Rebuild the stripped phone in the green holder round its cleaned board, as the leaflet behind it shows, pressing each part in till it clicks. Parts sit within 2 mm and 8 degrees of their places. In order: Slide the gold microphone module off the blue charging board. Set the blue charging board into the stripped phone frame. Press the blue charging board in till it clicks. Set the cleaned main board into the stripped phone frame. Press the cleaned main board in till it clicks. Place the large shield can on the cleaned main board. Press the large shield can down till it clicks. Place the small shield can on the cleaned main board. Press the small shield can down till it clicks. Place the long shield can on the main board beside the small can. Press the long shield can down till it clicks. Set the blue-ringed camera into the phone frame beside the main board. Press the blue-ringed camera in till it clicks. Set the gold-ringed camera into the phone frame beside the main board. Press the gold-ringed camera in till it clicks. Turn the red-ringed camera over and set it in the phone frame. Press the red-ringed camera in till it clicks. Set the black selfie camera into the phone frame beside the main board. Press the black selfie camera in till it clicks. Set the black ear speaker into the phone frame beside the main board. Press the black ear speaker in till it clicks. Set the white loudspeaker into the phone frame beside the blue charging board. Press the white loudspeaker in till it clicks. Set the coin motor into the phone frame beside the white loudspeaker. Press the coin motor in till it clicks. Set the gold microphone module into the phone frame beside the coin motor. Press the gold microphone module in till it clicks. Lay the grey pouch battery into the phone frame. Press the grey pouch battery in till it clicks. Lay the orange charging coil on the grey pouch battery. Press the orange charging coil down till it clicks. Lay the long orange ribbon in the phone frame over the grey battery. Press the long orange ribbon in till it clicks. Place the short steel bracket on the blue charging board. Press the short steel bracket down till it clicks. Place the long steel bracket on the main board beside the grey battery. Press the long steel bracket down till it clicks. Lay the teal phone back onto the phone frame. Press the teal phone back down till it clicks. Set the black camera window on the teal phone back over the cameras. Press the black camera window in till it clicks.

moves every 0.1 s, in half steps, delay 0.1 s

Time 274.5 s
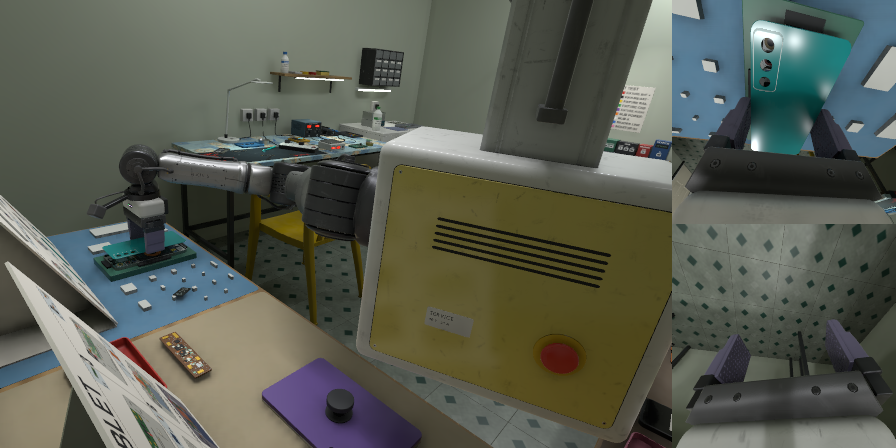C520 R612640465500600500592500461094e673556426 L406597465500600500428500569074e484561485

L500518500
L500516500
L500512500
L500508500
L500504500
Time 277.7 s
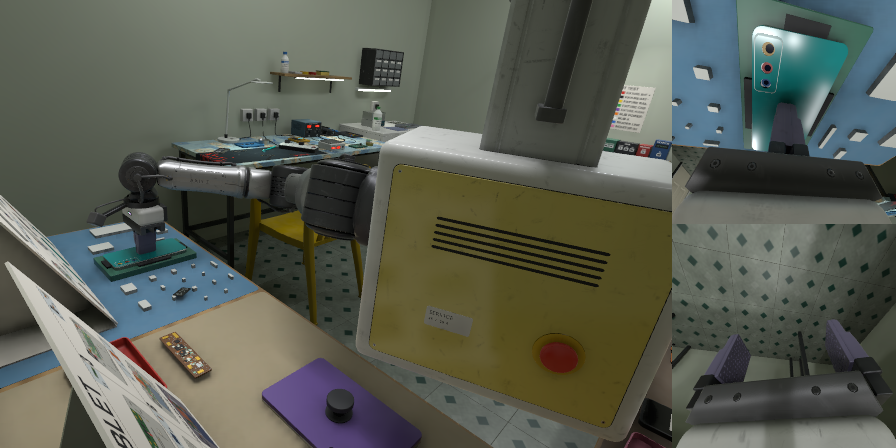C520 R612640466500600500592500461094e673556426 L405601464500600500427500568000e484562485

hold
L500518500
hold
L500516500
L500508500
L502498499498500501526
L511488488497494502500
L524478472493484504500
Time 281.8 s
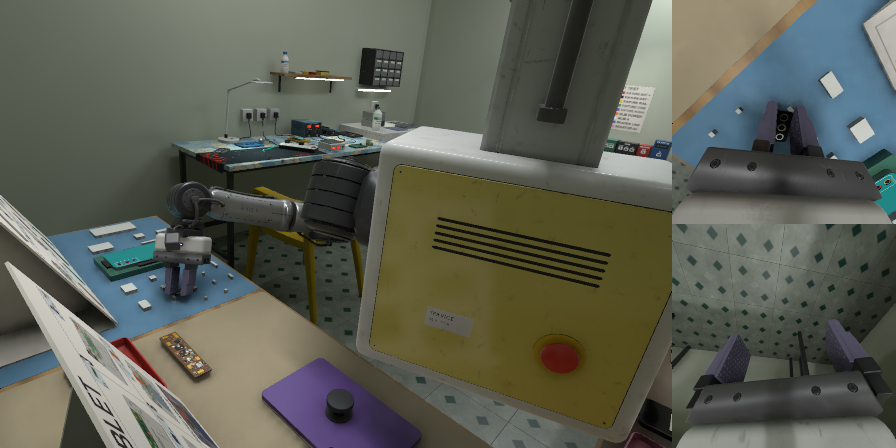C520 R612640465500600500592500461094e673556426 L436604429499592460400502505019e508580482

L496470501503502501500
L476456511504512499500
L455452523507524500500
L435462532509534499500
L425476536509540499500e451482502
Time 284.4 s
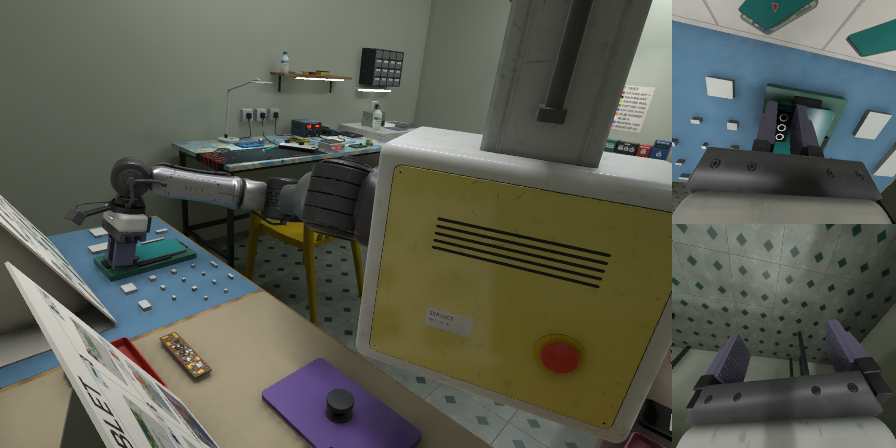C520 R612640465500600500592500461094e673556426 L398600448485598485427500568019e481569482

L500500500
L500496500
L500494500
L500494500
hold
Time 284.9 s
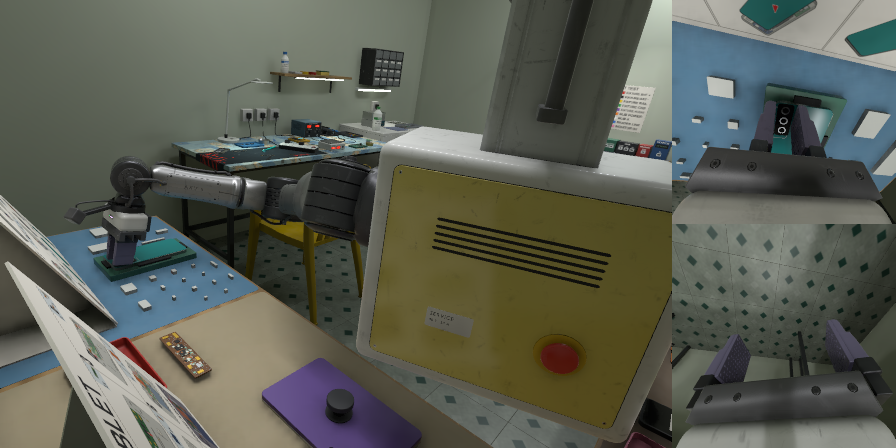C520 R612640465500600500592500461094e673556426 L398599448485598485427500569022e481569482

hold
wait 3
L510504510516500484478
L518506519530500470500
L512502514525500476500
L503500505510500490500
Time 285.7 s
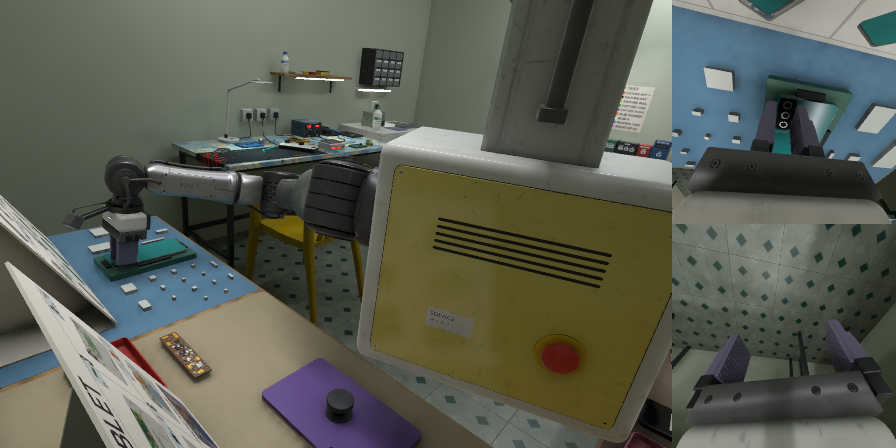C520 R612640465500600500592500461094e673556426 L401600450498600498427500568012e476562482

L503504501
L502508499
L500510500
L498510501
L500514500
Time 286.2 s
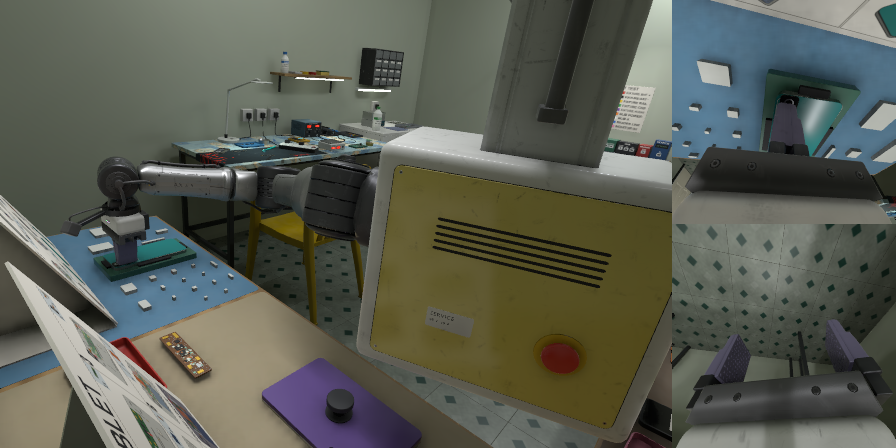C520 R612640465500600500592500461094e673556426 L401600451500600500427500568000e476562482

L500518500
hold
hold
L500514500
L500508500
L500506500
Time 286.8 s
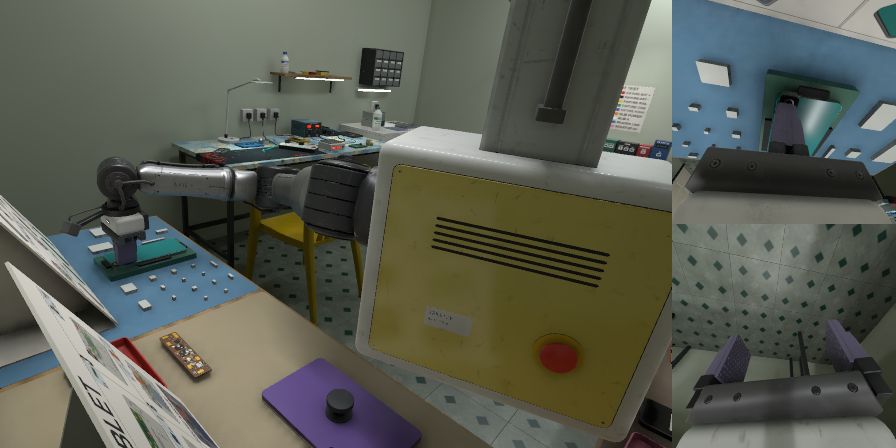C520 R612641465500600500592500461094e673556426 L401601451500600500427500568000e476562482

L500504500
L503504501
hold
L506504501
L507504503
L509504503
hold
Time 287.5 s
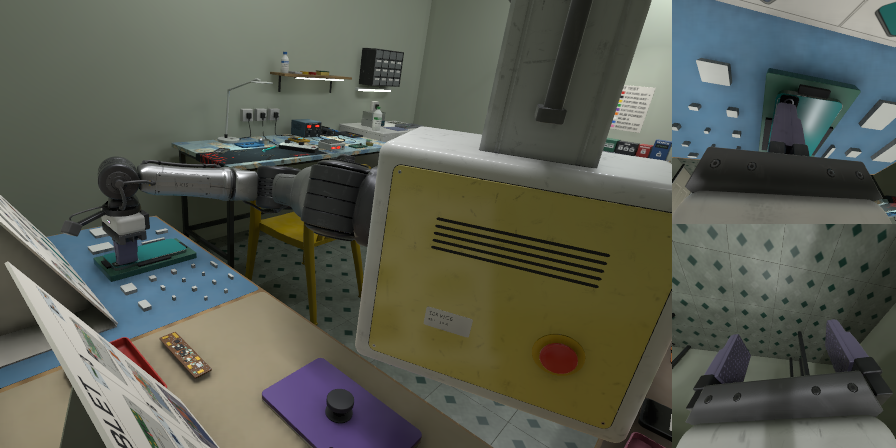C520 R612640465500600500592500461094e673556426 L401600451500600500427500568000e477562483

L507504503
hold
hold
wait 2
L504504499
hold
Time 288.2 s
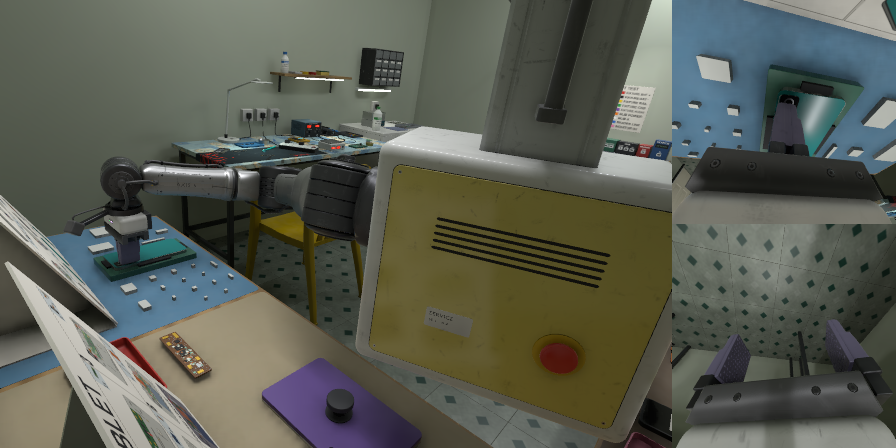C520 R612640465500600500592500461094e673556426 L402600451500600500427500568000e477562483

hold
L503500501
L503496501500500500536
L503482501
L500470500
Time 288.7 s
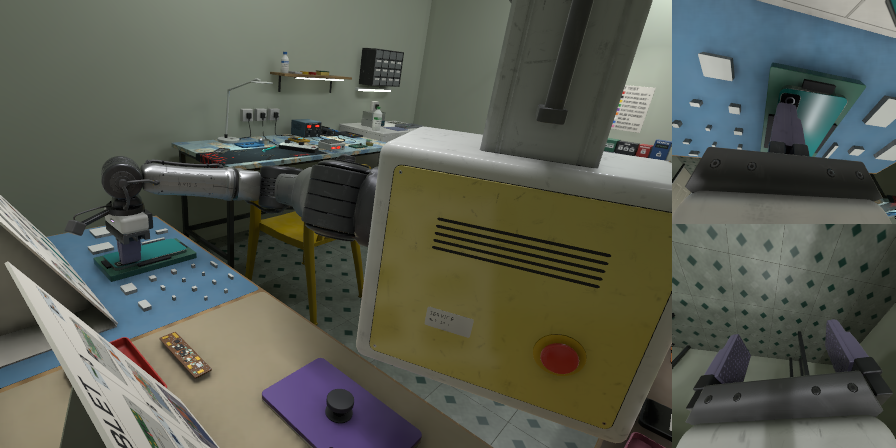C520 R612640465500600500592500461094e673556426 L403599451500600500427500568000e478561483

L497476499e495480503
hold
hold
hold
hold
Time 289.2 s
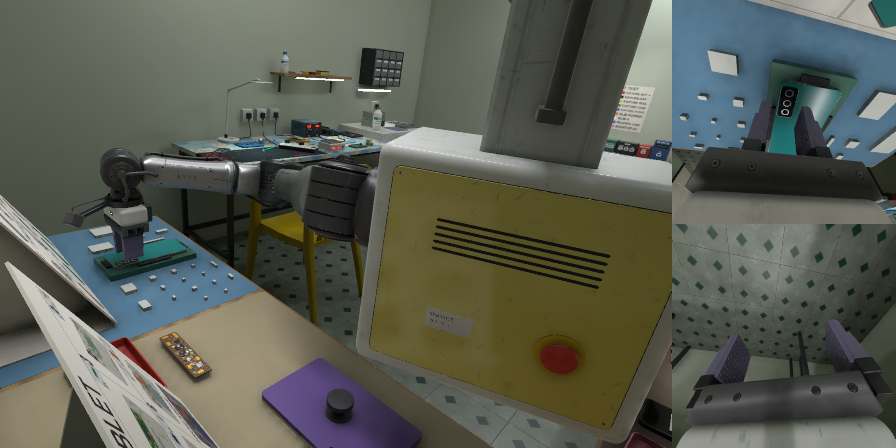C520 R612640465500600500592500461094e673556426 L403596451500600500427500568036e477559484

hold
L494514499500500500464
L489526495
L492522496
L496508498
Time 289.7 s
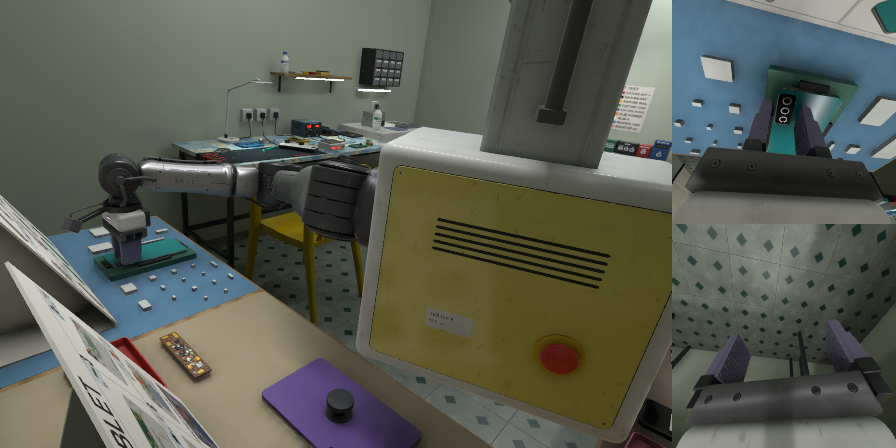C520 R612640465500600500592500461094e673556426 L401600451500600500427500568022e476560483

hold
hold
L500502500
L500506500
L500510500
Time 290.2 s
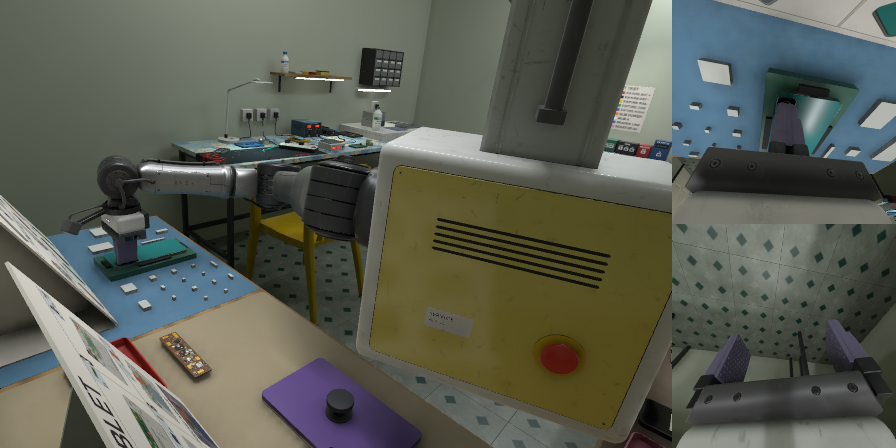C520 R612640465500600500592500461094e673556426 L401600451500600500427500568000e476560483

L500510500
L500514500
L500518500
hold
hold
L502508499
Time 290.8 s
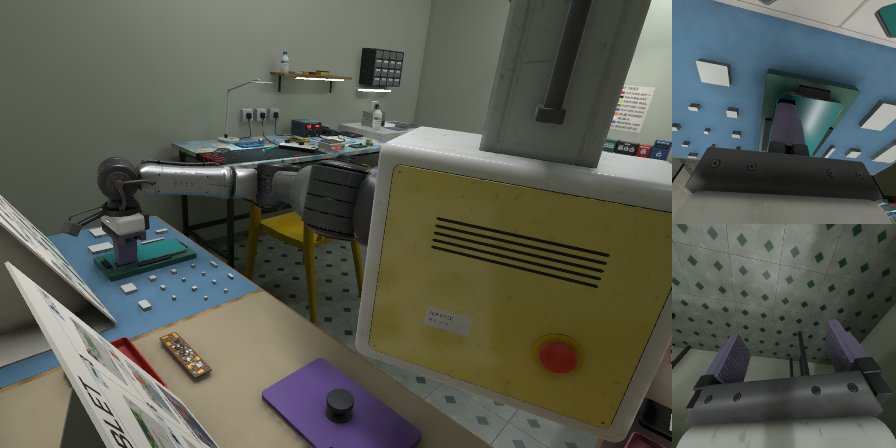C520 R612640466500600500592500461094e673556426 L401601451500600500427500568000e476560483

L502496499500500500540
L503482501500500500540
L503464505500500500540
L506444508500500500540e506470508
L510430510500500500540e506446513
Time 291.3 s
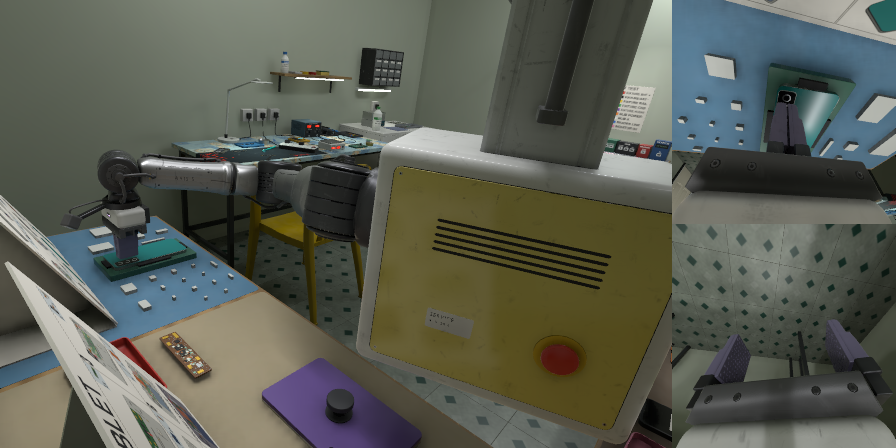C520 R612640465500600500592500461094e673556426 L402594451500600500427500568009e476557484

L510424510500500500540e510432515
L510424510500500500540e508428512
L508434509500500500533e504442507
L507448507e506448505
L505464504e505460504
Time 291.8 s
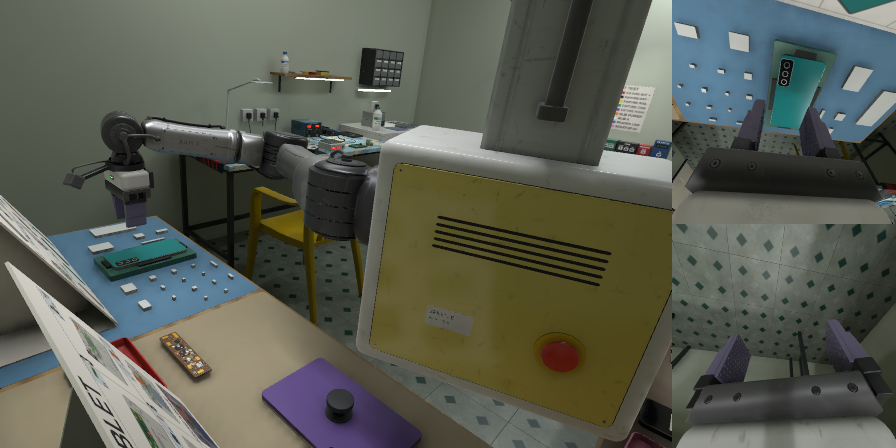C520 R612641465500600500592500461094e673556426 L404576454500600500427499568054e478541486

L502476503e503468501
L501488502e503480501
hold
hold
hold
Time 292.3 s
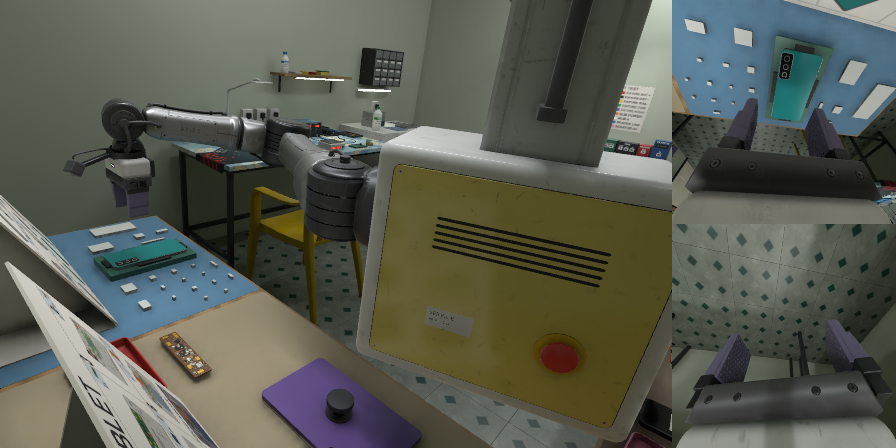C520 R612640465500600500592500461094e673556426 L404572454500600500427500568060e479536487

hold
hold
hold
hold
hold
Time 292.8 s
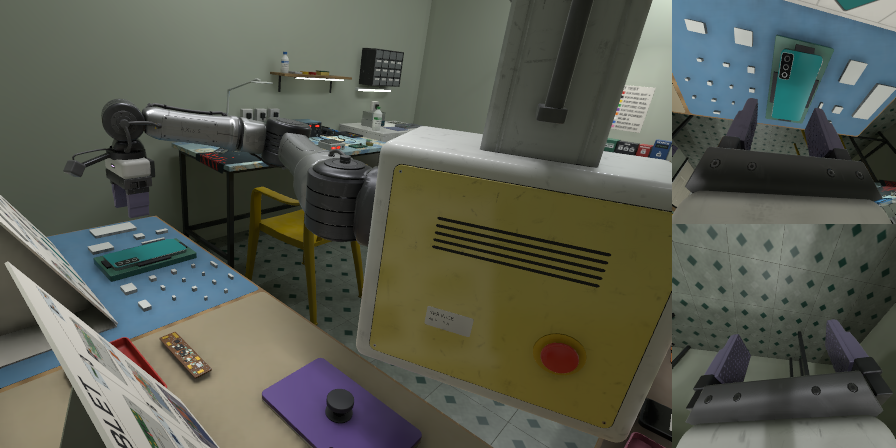C520 R612640465500600500592500461094e673556426 L404572454500600500427500568060e479536487

hold
hold
hold
hold
hold
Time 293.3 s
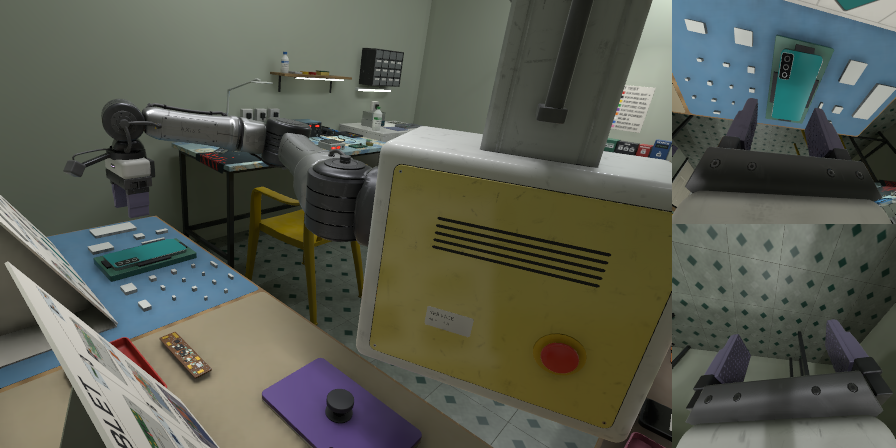C520 R612640465500600500592500461094e673556426 L404573454500600500427500568060e479536487

done
